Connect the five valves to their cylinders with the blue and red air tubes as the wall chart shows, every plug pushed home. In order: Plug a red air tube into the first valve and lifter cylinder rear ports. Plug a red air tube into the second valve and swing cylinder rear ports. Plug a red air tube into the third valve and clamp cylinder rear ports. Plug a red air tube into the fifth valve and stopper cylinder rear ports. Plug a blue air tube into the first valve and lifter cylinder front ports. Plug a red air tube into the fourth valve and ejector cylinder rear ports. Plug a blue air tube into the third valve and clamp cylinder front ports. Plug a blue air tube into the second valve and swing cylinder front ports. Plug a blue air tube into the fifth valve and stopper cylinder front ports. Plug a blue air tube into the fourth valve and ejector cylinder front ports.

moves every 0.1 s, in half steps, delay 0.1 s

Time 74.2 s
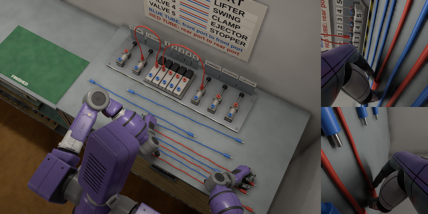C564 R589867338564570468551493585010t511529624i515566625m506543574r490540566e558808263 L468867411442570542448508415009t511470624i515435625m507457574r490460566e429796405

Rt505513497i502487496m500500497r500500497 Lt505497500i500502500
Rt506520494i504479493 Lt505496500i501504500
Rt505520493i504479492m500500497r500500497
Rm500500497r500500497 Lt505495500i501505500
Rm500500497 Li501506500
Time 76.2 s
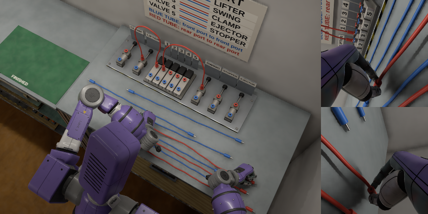C564 R588861339552580469559493581001t512536623i516559624m507545562r490543556e557805260 L469861410449580532456507410000t512464624i519442627m507456568r490460560e424790406

R503460500521518524500 L499458501489482472500t505486496i502515495m500500497
R503454500524512527500t501509498 L499454501488488467500
R500456500525504529500 L499456501486496466500t503485496m500499498r500499499
R500460506526500527500 L500460506488500464500
R498462513526500527500 L503462511486500463500
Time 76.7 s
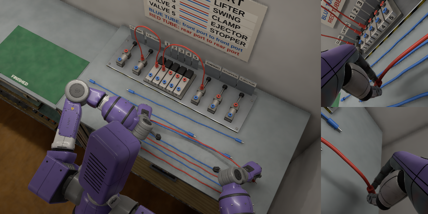C564 R588851339528594480571494571002t515536623i516560625m507545562r490543556e556802256 L470850410469594516470506405001t513465625i516442627m507456564r490458557e410786408

R495464524528500529500 L502464520486500463500
R491466534528500529500 L501468527488500464500e419506500
R485470542526500527500i501491497 L498472532489500463500e422508494
R479472551525500529500 L498474538488500462500e420514492
R466476560525500529500 L496476542486500463500e422518489
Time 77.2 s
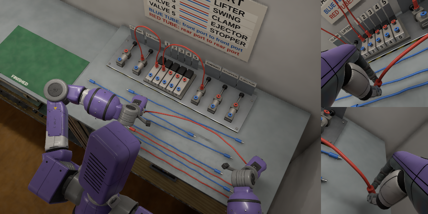C564 R585842347504600504572495569001t515536624i516560625m507545562r490543556e555801253 L471842415501600505472505404001t513465625i516442627m507455563r490458556e391787409

R456478567525500526500 L494480545488500464500
R445484573524498524500 L491484545489500469500
R437488572521498522500e512494536 L488488542491500473500t503484494i502516494r500499499
R431492570517500517500t500508497 L488492537493500476500t503485495i502515495
R428492569515500516500 L485492534495500477500
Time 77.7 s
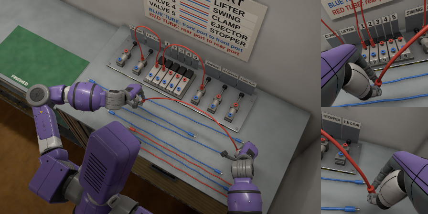C564 R572837365481595524572497569001t515536624i516560625m507545562r490543556e558801261 L471837426530595494473502404001t513465625i516442627m507455563r490458556e374792405

R427496565514500514500t500510497i502490497 L484496529493500481500
R427496562513500513500t500508498i501492498 L484494529495500483500
R424496565513500513500 L484496529495500483500
R423496564513498513500t501508497e505500559 L483498528495500483500
R421498562511498512500t501509497i501491497e503498558 L483498528495500486500
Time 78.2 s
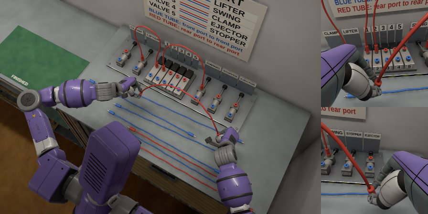C564 R551835384468588536573498568001t513536624i516560625m507545562r490543556e560801277 L467835434547588489474502404001t513464625i516441627m507455563r490457555e363796401

R421496562511500512500e500502566 L483498525495502486500
R421500562511500512500i502490497e499508565 L483498525496502487500
R421500559510500510500 L483498525497500486500
R420498561510498510500 L481498524496500484500
R421498559510500510500i501491497 L480500522495500486500
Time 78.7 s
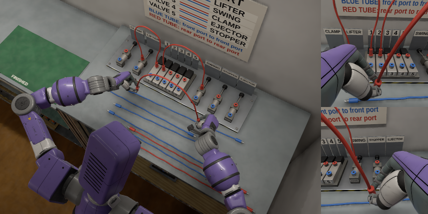C564 R532834399461581543573499569001t513536623i516560625m507545562r490543556e560802291 L464834440556582485473501404001t513464625i516441627m507455563r490457555e358798399

R418498559511500512500e482512576 L480500525495500486500
R418500559511500512500e479512573 L481500524495500486500
R426500555510500510500e478516566 L481502521496500487500
R431500550508500509500e475516563 L483500520497500489500
R446500542506500506500 L488500517497500491500
